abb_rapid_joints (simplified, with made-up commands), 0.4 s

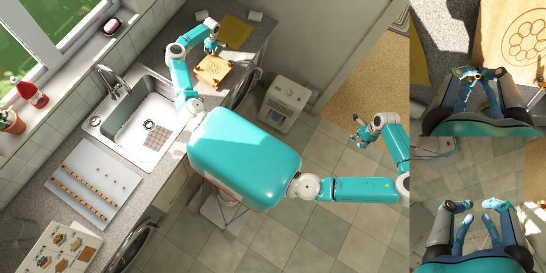R joints 115 85 -116 109 111 -73 96, 417 -384 230, 0 0 -100, 50 -86 0, 26, tips 0 -20 123, 20 0 123, 0 20 123, -20 0 123. L joints 63 69 -70 64 -86 78 -119, 520 517 87, 1 0 -100, -60 -80 0, 8, tips 0 11 122, 11 0 122, 0 -11 122, -11 0 123. Torso joints 555. Base. Camera -330 -90 1438, 27 23 -93, 58 -81 -3
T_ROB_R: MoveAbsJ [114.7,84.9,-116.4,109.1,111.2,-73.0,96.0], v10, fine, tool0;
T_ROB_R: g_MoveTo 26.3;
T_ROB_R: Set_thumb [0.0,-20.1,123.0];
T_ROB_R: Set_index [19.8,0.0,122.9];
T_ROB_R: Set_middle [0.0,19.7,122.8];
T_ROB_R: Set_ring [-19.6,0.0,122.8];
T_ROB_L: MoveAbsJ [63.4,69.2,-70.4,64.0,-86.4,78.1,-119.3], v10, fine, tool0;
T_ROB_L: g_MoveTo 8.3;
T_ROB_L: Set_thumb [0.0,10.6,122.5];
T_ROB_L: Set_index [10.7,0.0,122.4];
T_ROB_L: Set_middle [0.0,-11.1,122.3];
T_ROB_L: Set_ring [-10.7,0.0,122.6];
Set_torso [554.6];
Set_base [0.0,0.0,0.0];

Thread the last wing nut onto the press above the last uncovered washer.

T_ROB_R: g_MoveTo 26.6;
T_ROB_R: Set_thumb [0.0,-20.0,122.6];
T_ROB_R: Set_index [20.0,0.0,123.0];
T_ROB_R: Set_middle [0.0,20.0,122.9];
T_ROB_R: Set_ring [-19.8,0.0,122.9];
T_ROB_L: MoveAbsJ [62.9,69.2,-69.6,64.6,-87.5,78.2,-161.5], v10, fine, tool0;
T_ROB_L: g_MoveTo 0.0;
T_ROB_L: Set_thumb [0.0,-3.9,113.3];
T_ROB_L: Set_index [-9.6,-0.5,109.9];
T_ROB_L: Set_middle [-1.0,10.8,107.5];
T_ROB_L: Set_ring [10.3,-1.0,109.6];
Set_base [0.2,0.0,0.0];
